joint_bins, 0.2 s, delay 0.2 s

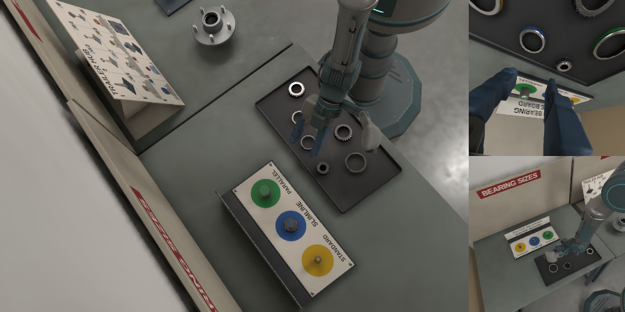R joints -13 55 118 1 -28 13, 603 132 85, 57 12 -82, -2 99 13, 52. Torso joints 409. Camera 930 335 1254, -15 -29 -94, -63 76 -14

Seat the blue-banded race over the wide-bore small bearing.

128 129 130 127 125 128 147 128
